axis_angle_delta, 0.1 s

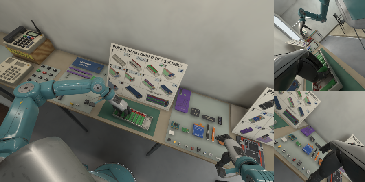R 400 -430 1007, 0 0 -100, 100 0 0, 96, tips 15 -12 123, 21 106 124, 4 106 125. L 461 39 895, -3 -19 -98, 6 98 -19, 14, tips 16 -32 125, 21 -61 125, 5 -61 125. Base. Camera 202 -95 1620, 50 13 -86, 33 -94 5

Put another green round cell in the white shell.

right position: 0.0 0.0 0.0; thumb: 0.0 0.0 0.0
left position: -0.1 0.1 -0.3; rotation: -0.98 -0.20 0.09 4.9; gripper: 0.0; thumb: 0.0 -0.6 -0.1; index: 0.0 0.4 -0.1; middle: 0.0 0.2 0.0
base: 0.0 0.0 0.0
